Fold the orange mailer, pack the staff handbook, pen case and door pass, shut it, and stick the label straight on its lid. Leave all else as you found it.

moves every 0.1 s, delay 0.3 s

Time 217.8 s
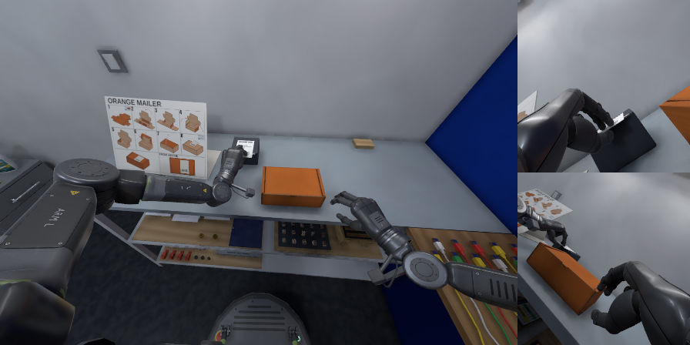C547 R560620320470571564470430564032t515523624i524570625m506570625r490540566l479539560e635561236 L482621384521553582487585448003t515465625i524447626m506446626r490460566l478461559e408573305 E501545

Lt501490496i498508498m499505497r500499498l500500499
Lt501485494i497510497m499508495r500500497l501500497
Lt501484494
L499499499500500500500r500500497
L498497498r500500497l501499498
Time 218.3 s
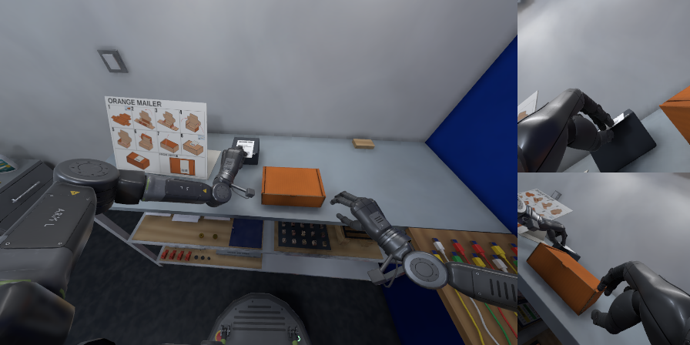C547 R560620320470571564470430564032t515523624i524570625m506570625r490540566l479539560e635561236 L482621384521553582487585449001t515464625i524449626m506447626r490460564l478461558e408573305 E501545

L498493495t502487495i498509496l501499498
L497489492r500500497l500500498
L496484489l500500498
L496480488e490487497
L496479487i498507498r500499497l500499498e490486497
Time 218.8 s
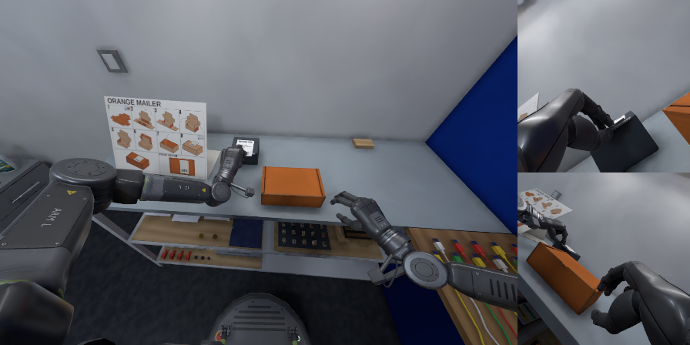C547 R560620320470571564470430565032t515523624i524570625m506570625r490540566l479539560e635561236 L482618382521553582487585448000t515460624i524450625m506448625r490460561l479460554e406572304 E501545

L496478486e488486496
L495478484e486487494
L494475481e485486493
L493475478i498506498r500499499l500499499e485486492
L493476477e484487491
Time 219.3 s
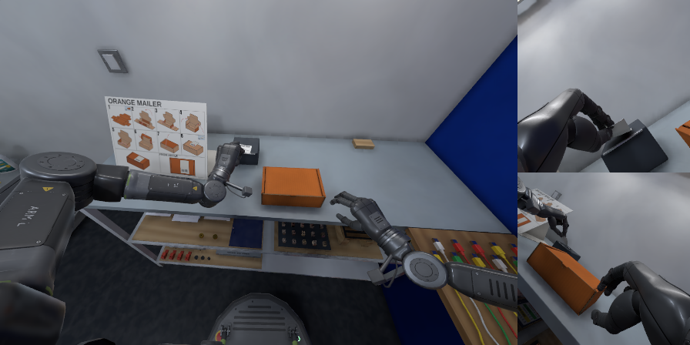C547 R560620320470571564470430564032t515523624i524570625m506570625r490540566l479539560e635561236 L480608375521553582487585448000t515461624i524451625m506449624r490459557l478459552e400566302 E501545

L495480482e489490493
L497490491i498505498r500498499
L499497498
hold
hold
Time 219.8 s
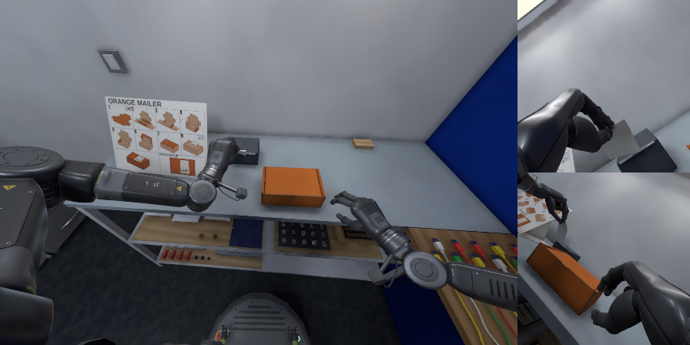C547 R560620320470571564470430564032t515523624i524570625m506570625r490540566l479539560e635561237 L478598366521553582487585448000t515461624i524452625m506449624r490458556l478458551e394560299 E501545

hold
hold
R500493508496494497500t500505500i500496500m500496500 L509495486500500499500
R502487517492488494500 L521492473500499498500
R504483521490486492500i500496500m500496500 L535492472500499497500e527506517
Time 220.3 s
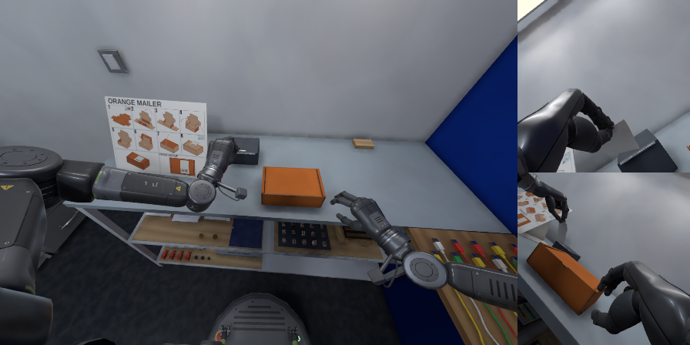C547 R560620320470572563469430565031t515523624i524570625m506570625r490540566l479539560e635561237 L478598366521553582487585448000t515461624i524452625m506449624r490457556l478458551e394560299 E501545

R503483520490486493500t500504500i500496500m500496500 L543495478500498497500e539509522
R503482521490485493500t500503500i500496500m500496500 L549497483500498497500e547513523
R503484521490485492500t500503500i500496500m500496500 L549499485500498497500e550515520
R501484521490486492500t500503500i500495500m500496500 L549500486500499497500e551515516
R500484522490486492500t500503500i500495500m500496500 L549500486500499497500e552515512
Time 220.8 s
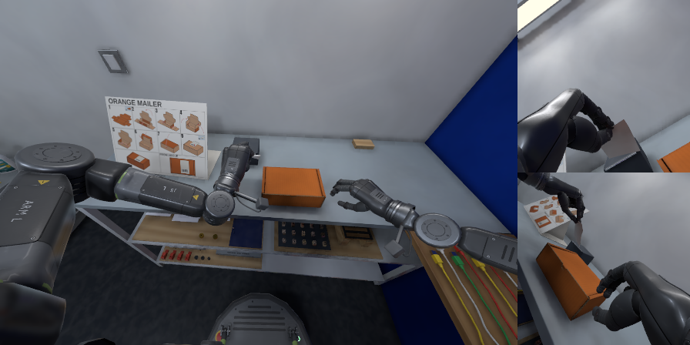C547 R561614329467583544447445565019t515530624i524564625m506563625r490540566l479539560e635558237 L496595355521552583492585448000t515461624i524452625m506449624r490457556l478458551e409565307 E501545

R497484525491486491500t500504500i500495500m500496500 L548501486500499497500
R495486527492486489500t500504500i500495500m500496500 L548504487e549527501
R493486529493486488500t500504500i500495500m500496500 L547509487
R493486530493486489500t500504500i500495500m500496500 L542512488
R493486530493486489500t499504500i500495500m500496500 L526508491
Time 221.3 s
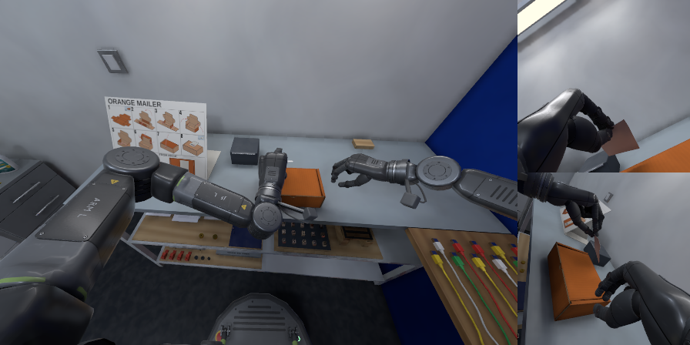C547 R561606341473594521425466556008t515534624i524557625m506558625r490540566l479539560e632555254 L522596348522551583497585448000t515461624i524452625m506449624r490457556l478458551e435574312 E501545

R493487527494487489500t499504500m500496500 L509503496
R494490517496492493500t500504500m500496500 Li499503498
Rt500504500
R500499499500500499500t501509497i499495498m500496498r500500499l500500499
Rt503522490i497489495m499490494r500500497l500500497 L500498498
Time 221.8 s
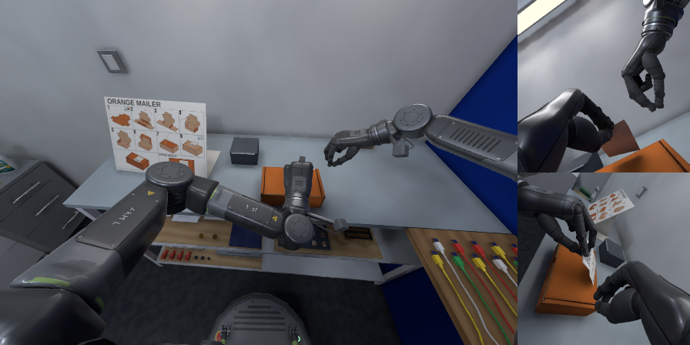C547 R559601354487599506409486540000t515540624i524551626m506552625r490540566l479539560e621550275 L534600344522551583497585448000t515461624i524452625m506449624r490457556l478458551e446580310 E501545

Rt503526488i496487494m499488493l501500497
Rt502516493i497492496m499492496r500500497l501501497
R498499499t501506498i499497499m500497499r500500497l501501497
R498499497t500499500i500499500m501500500 L498499500
R498498496i500499500r500500497l500500498 L498498500
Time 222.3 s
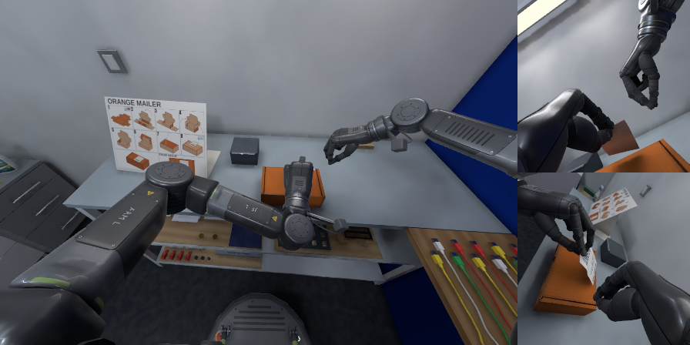C547 R559601355487599505409486540000t514545623i523549625m505549624r490540563l479539557e621550276 L534600344522551583497585448000t515461624i524452625m506449624r490457556l478458551e446580310 E501545

Rr500501498l500501498
R499499498l500500499
Rr500502500
R499499499l501500501
R498499500
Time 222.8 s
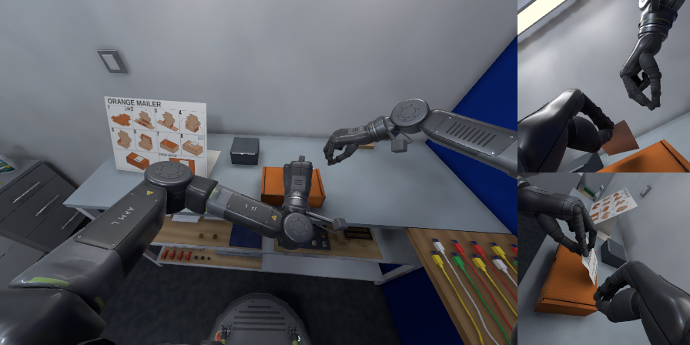C547 R559600354487599505409486540000t515542624i524550625m506550625r490540560l478541554e622550275 L533600344522551583497585448000t515461624i524452625m506449624r490457556l478458551e446580310 E501545

R492502502 L499500498499499496500e501510497
R485507504 L498502499499498492500e500520493
R481509505i499498499 L498503499500497490500
R481508506 L498502499500497490500
R488504503 L499500499500498493500
R495501500
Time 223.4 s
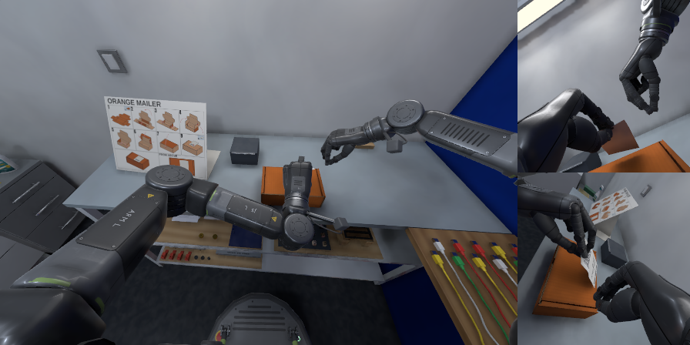C547 R555603355488599505409486540000t515542624i524550625m506550625r490542560l479541554e619551278 L533601344524551583504585447000t515461624i524452625m506449624r490457556l478458551e446586308 E501545

R499499499
hold
hold
Lt501487495i499502499m499506497
L499499499
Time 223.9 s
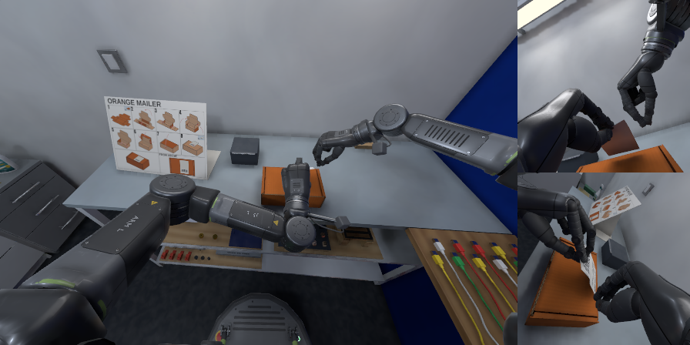C547 R552605357488599505409486540000t515542624i524550625m506550625r490542560l479541554e618551280 L533601344526549583512584447000t515461624i524452625m506449624r490457556l478458551e447588307 E501545

R499498499 L500499498
hold
hold
hold
Rm500499500 L499505499
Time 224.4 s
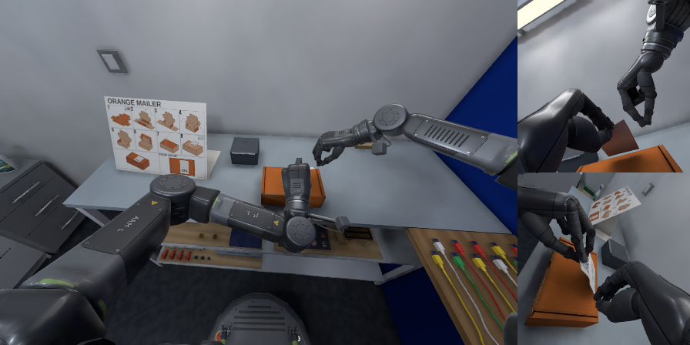C547 R552605357488599505409486540000t515542624i524550625m506550625r490542560l479541554e618551280 L534601344526549583511584447000t514461624i523452625m505449624r490457556l478458551e447588307 E501545

L499511499e499512495
L499513498e498517492
R498499499 L498512498e498515492
R494502500 L498513496e499512494
R489505502 L499515493e501510495
R487507503 L499516492e502510495
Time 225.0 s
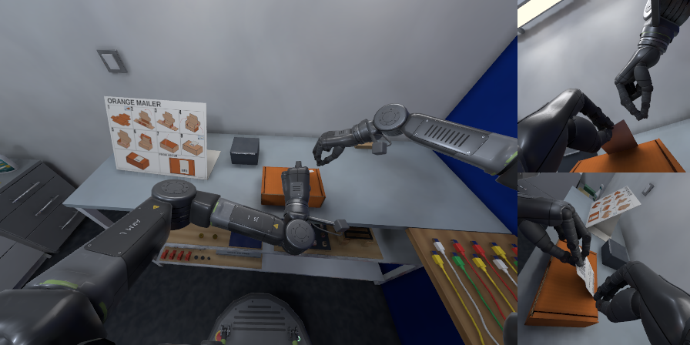C547 R552605357487599505409486540000t515542624i524550625m506550625r490542560l479541554e618551280 L534606344526549583511584447000t514461624i523452625m505449624r490457556l478458551e446593305 E501545

R486506503 L499515493e500514491
R486507503 L498515494e499517489
R487506503 L499513495e499515490
R492504501t500503499 L499508497e499509494
L499502498
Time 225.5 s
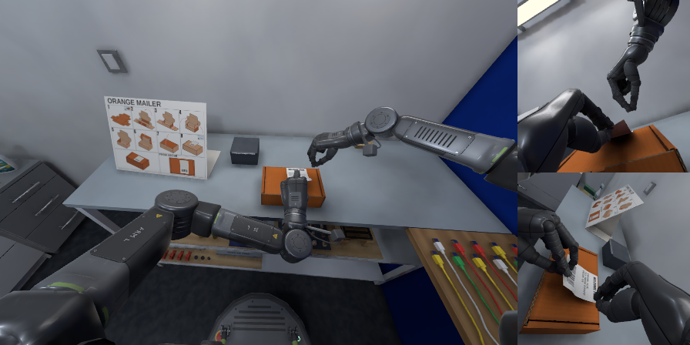C547 R546608358488599505409486540000t515542624i524550625m506550625r490542560l479541554e615552284 L533614341526549583511584447000t514461624i523452625m505449624r490457556l478458551e446600301 E501545

hold
hold
hold
R488508502
R479517504
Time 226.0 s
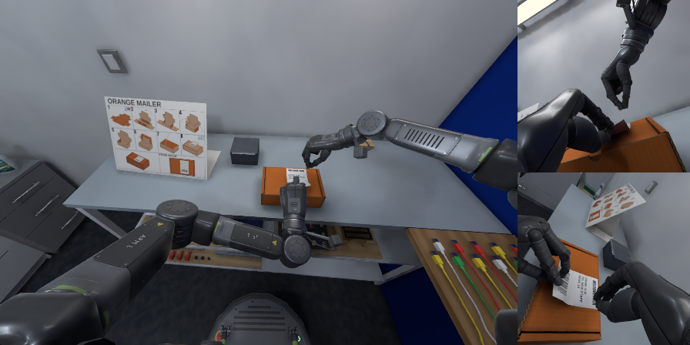C547 R544610359488599505409486540000t515542624i524550625m506550625r490542560l479541554e614553285 L533617340526549583512584447000t514461624i523452625m505449624r490457556l478458551e446603299 E501545

R479521503
R486517501
R493513499
R497510499
R499507499e499502501
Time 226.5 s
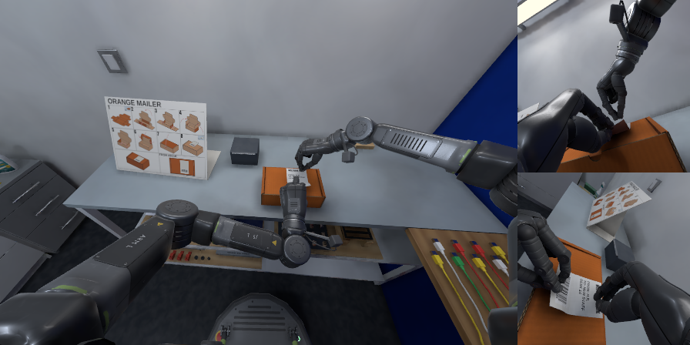C547 R538617361488599505409487540000t515542624i524550625m506550625r490542560l479541554e610556289 L534617340526549583512584447000t514461624i523452625m505449624r490457556l478458551e446603299 E501545

R499508499t501516494i498492497m499493496r500499501l500499501e499502501
R499507499500500500500t503528486i496485493m499486492r500500499l500499500e500502500
Rt505534480i494482491m499483489r500501498l500500498
Rt504528485i495482492m499486492r500501497
Rt504523489i498484493m500490494
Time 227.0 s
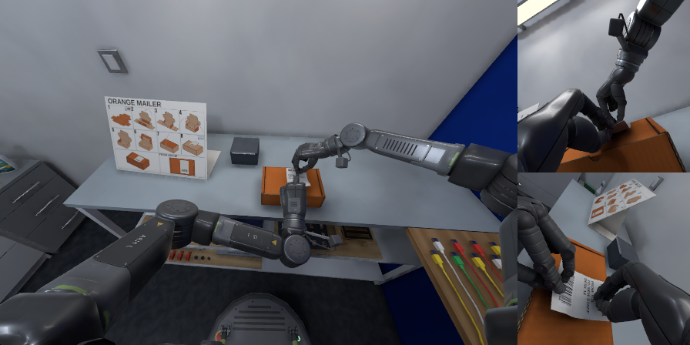C547 R537619361487599506409486540000t515544623i524550625m505550625r490541561l479540555e609557291 L533617341526549583511584447000t514461624i523452625m505449624r490457556l478458551e446602300 E501545

Rt503519491i496489495m499492495l500501499
Rt503518491i496491495 Lt501493498i500501500m500503498
Rt504522489i496489494m501491494 Lt499500500i500499500m500501500
Rt505522489i497487494 Lt500501500m500499500
Rt505523488 Lt500502500i500498501m500498500
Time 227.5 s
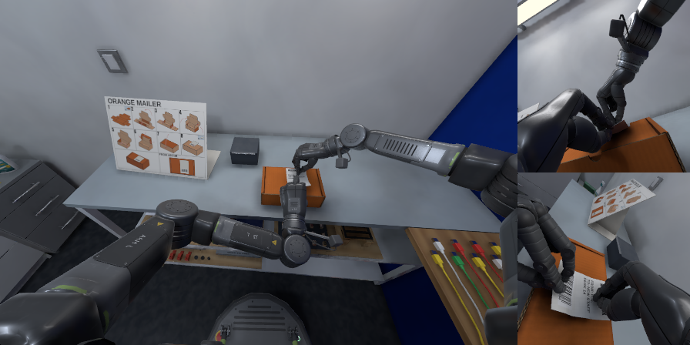C547 R536620361487599506410486540000t514547622i523548625m503546623r490542558l478541552e609557290 L533617341526549583512584447000t514461624i523452625m505449624r490457556l478458551e446603300 E501545

Ri496486494m499489494 Lt500502500i500496501m500497500
Rt502525486i494486493m498489493 Lt500502499i501495501m500496500
Ri495485493m498489493 Lt501509500i500490500m500491501r500502504l500501503
Rt504526485i495484492m499489493r500501499 Lt501513500i500486501m500489501
Rt504526485i494487493 Lt502513500i501485501m501491501r500502507l501502506
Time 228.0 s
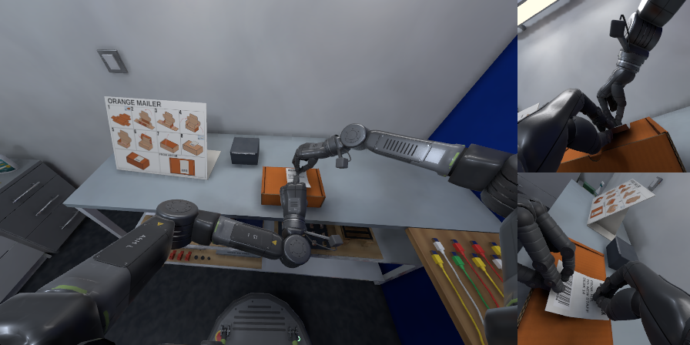C547 R536620361487599506410485540000t516547622i523550625m506546623r490542558l478541552e609557290 L533617340526549583511584447000t514464624i523452625m505446624r490457556l478458551e446602300 E501545

Rt504527484i495485492m499488492l500500499 Lt502510500i501489500l500501503
Rt502520489i496489495m499491495r499501498l500501498 Lt502507500l500500503
Rt501512493i498493497m499495497 Lm500499500r500500502l500500502
Rt499504497i499498499m499499500r500501498l500501498 L500500496r500500502
Rt497495500i501502501m499503502r500501498l500501498 L500500492t502505501
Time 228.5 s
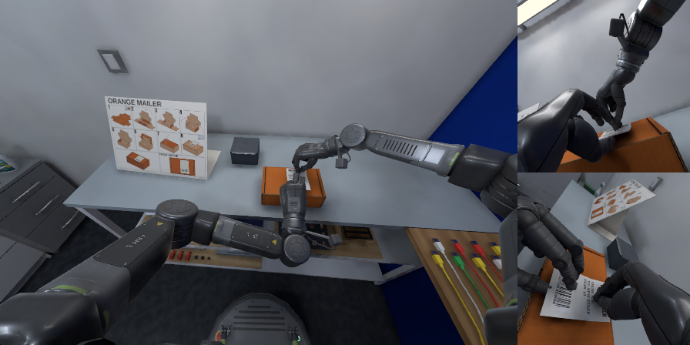C547 R536620361487599506410485540000t516549622i524548624m506546623r490543557l478541552e610557290 L533617341526548584512584448025t514476623i523436626m506435625r490459563l478460556e446602300 E501545

Rm500503502r500499500l501500501 L499500486r500500502l501500501
Rt498496500r500498503l501499503 L499500477e499513490
Rt498496500m500504502r500498504l501498504 L499500471e498520484
Rr500499504l501498503 L499502469l500501501e498524481
Ri501502500l501499502 L499511472t501506501e498527476
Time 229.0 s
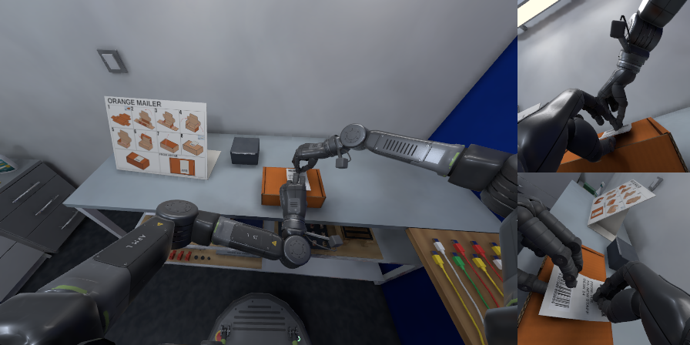C547 R536620361486599506410485540000t515546621i525549625m505547623r490543555l478543550e609557290 L533617338526548584512584448026t515475624i524434625m506434625r490459565l479460558e446604298 E501545

R500504499t499497501 L500525478e499529472
Rt499497501m499504503r500500501l500500501 L501530486t499496501
Rm499504503 L500528496t498492500
R500503498t499497500i501503501m499505503 L500519504
R500503496 L500510509
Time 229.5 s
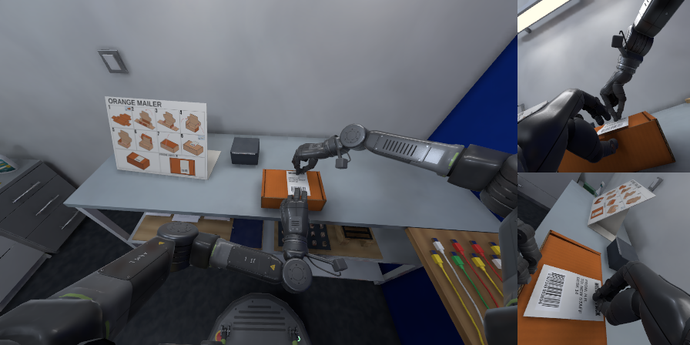C547 R536620361487599506410485540000t515545621i525549625m505547623r490542560l479540554e609557290 L533623326526549583511584447031t517481625i524434625m506434625r490459566l479461560e446617287 E501545

R499504491 L500503510
R499504486t499497501 L499501508
R499504481 Lm500497501
R498504478
R498505476 Lm501496501
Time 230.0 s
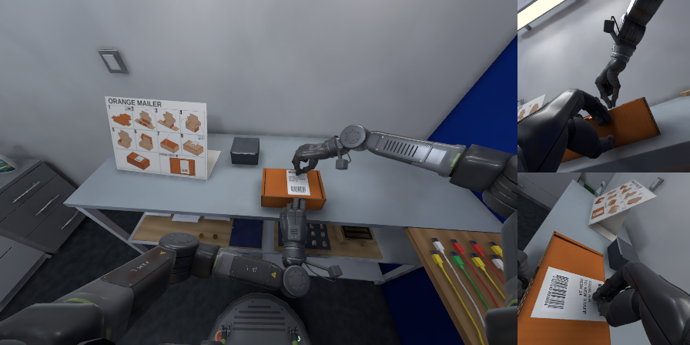C547 R536620359487599507410485540000t515544620i526550626m504548624r490542560l478540554e611556289 L534630328526548584512584448022t515473625i524435625m506436625r490459566l479461560e446618285 E501545

R498505475i500501500
R498505475t500512495i498494497m499496498l501500501e509495490 Lm501496502
R498505475t502525487i496487494m500488493l501500500e508494490 Lm500495502
R498505477t502519491i497492496m500492496r500501497l501501498e508496490 Li500499500
R498504479t501508497i499500500m499497500e507497491
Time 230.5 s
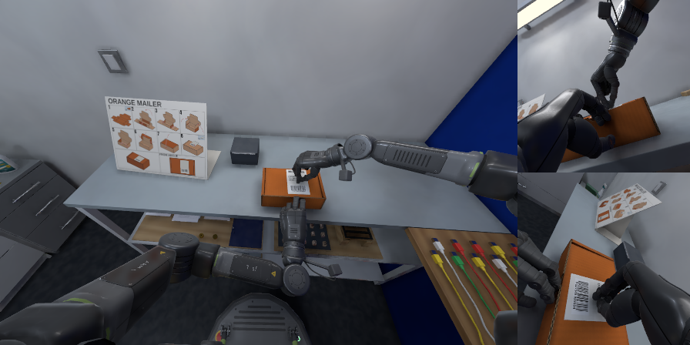C547 R536620349487599507410485540000t514542621i525549625m504550624r490542560l478540554e616554284 L534630328526548584512584448022t515473625i524435625m507436624r490459566l479461560e446618286 E501545

R498506483t499499500i500504502m497501502e505500494 Lm500495502
R499508488t499493502i501506502m501504503r500501498l500500498e503502496 Lm500495502
R500510492r500500499l500500499e502504498
Rr500499501l500500501e500502500
R500509496r500499502l500499502
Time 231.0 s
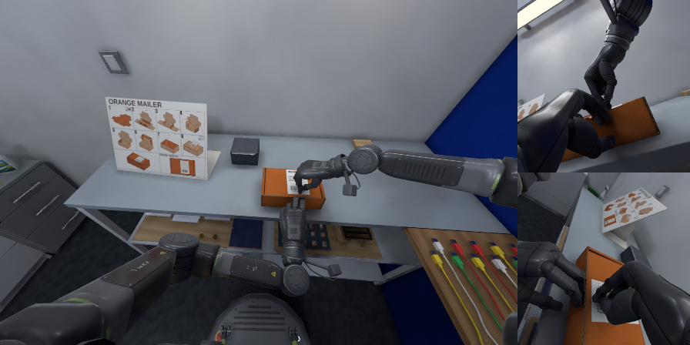C547 R535621340487599507410485540000t514547619i525548625m503548624r490543558l479541553e619553280 L534630328526548584512584448023t515473625i524434625m506435625r490459566l479461560e446618286 E501545

Rt499495501r500499503l500499502
Rl500499502 Lm500495502
hold
Rl501500501 Lm500495502
R500507497i502504501m499504503
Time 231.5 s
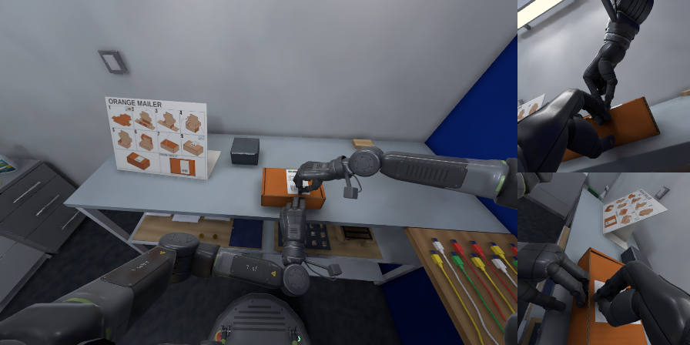C547 R535621339487599508410485540000t514545619i525548625m504548623r490542560l478540554e619552280 L534630328526548583512584448023t515473625i524434625m506435625r490459566l479461560e446618286 E501545

R500498497t499491502i502508502m500508503r500499502l501500501 L498499499
R501485496t499482502i503517503m499517504r500500502l500500502 L497498495
R508470497t499477502i502523502m499521503r500501503 L491491489
R516461496t500483502m500517501r500501503l500500502 L483483484m500499500e483507492
R522468493t500492502i499512499r500500502l500500502 L471475485m500503499
R523479491t501498501i498504498m502503499 L461471490m500504499
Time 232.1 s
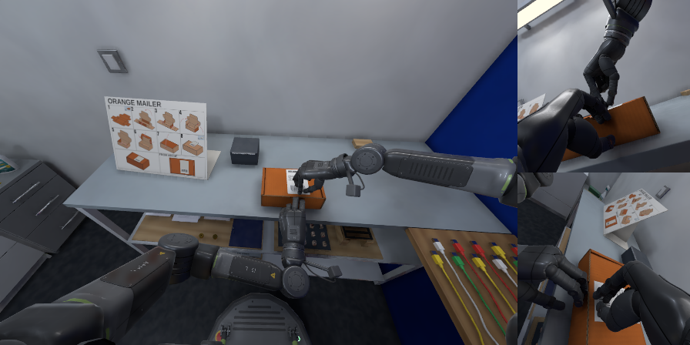C547 R537613337487599506410486540024t513526621i527564628m503566627r490542563l479540557e620550277 L531628324526549583511584447025t515473625i524434625m506430627r490459566l479461560e444619284 E501545

R525485492t501501501m502500499r500499501l500500502 L454470497m500503499
R526487493m502499499e512499477 L454475501m500502499e457487505
R526490492t501501501r500499501l500499501e511499477 L471485502e473489505
R528492491t501501501r500499501 L488494500
R530494490i499500500
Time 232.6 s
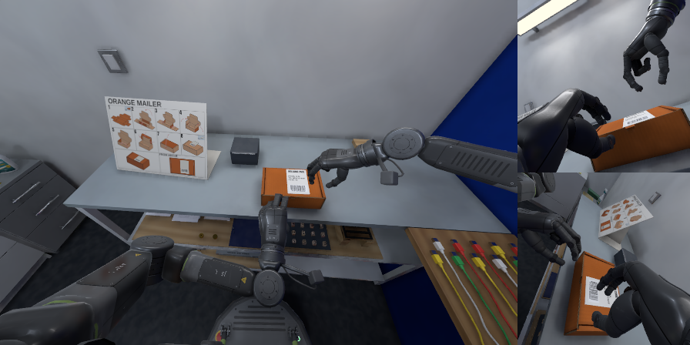C547 R549604334487599506410486540035t514521623i525571626m505571626r490541565l478540559e627549266 L513616321527549583511584447024t515473625i524434625m506434626r490459566l479461560e425617284 E501545

R528494491l501500500
R516495494t501501500i499499499m501499499
hold
hold
hold
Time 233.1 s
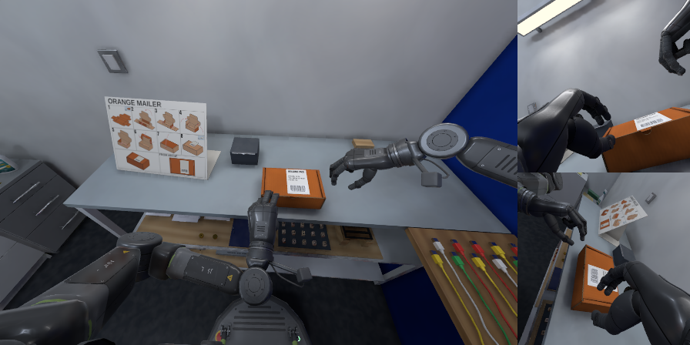C547 R562601330487599506410486540033t515522624i524571626m506571626r490540566l479539559e631551255 L510615322526549583511584447023t515473625i524434625m506434625r490459566l479461560e422616285 E501545

hold
R500500500
hold
L500500501
hold
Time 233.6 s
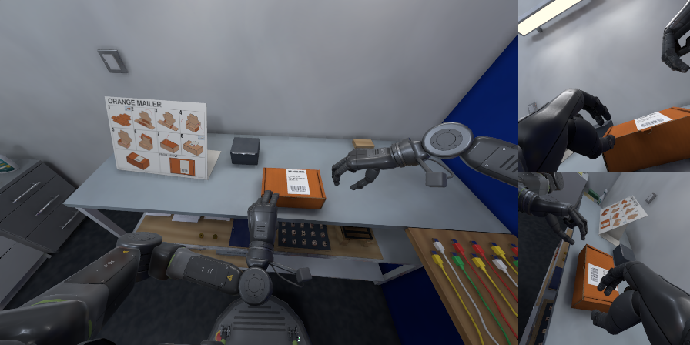C547 R563601330487599506409486540032t515523624i524570625m507570625r490540566l479539559e632551255 L510615322526549583511584447023t515473625i524434625m506434625r490459566l479461560e423616285 E501545

hold
hold
hold
hold
hold
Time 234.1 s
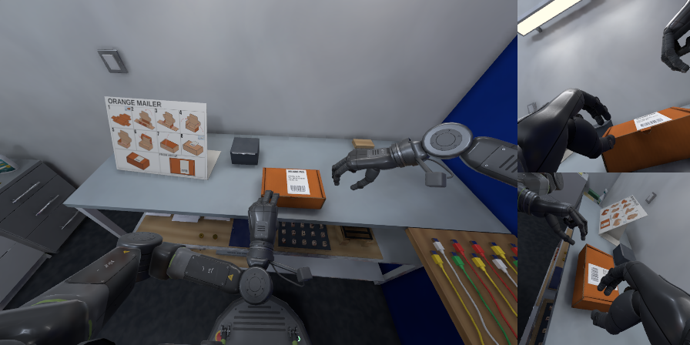C547 R563601330487599506410486540032t515523624i524570625m507570625r490540566l479539559e632551255 L511615322526549583511584447023t515473625i524434625m506434625r490459566l479461560e423616285 E501545

hold
hold
hold
hold
hold
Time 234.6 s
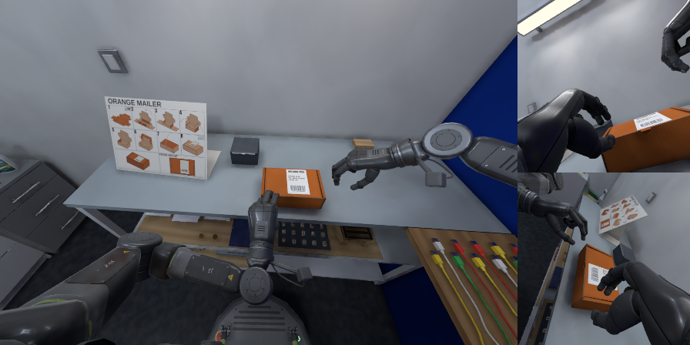C547 R563601330487599506410486540032t515523624i524570625m507570625r490540566l479539559e632551255 L511615322526549583511584447023t515473625i524434625m506434625r490459566l479461560e423616285 E501545

done
